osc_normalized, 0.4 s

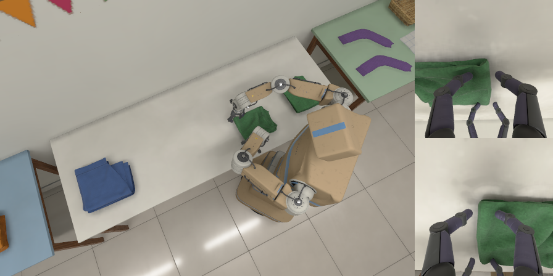R 474 -119 36, 0 0 -100, -58 -82 0, 42, tips 0 -30 146, 0 29 146. L 343 -30 35, 28 -20 -94, 58 81 0, 42, tips 0 30 146, 0 -29 147. Base. Camera 300 516 1512, 18 -28 -94, -88 -48 -2

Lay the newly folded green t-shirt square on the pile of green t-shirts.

[0.003, -0.003, -0.057, 0.000, 0.000, 0.000, 0.33, 0.000, 0.000, 0.000, 0.000, 0.000, 0.000, 0.002, 0.000, -0.051, 0.000, 0.000, 0.000, 0.34, 0.000, 0.000, 0.000, 0.000, 0.000, 0.000, 0.000, 0.000, 0.000]
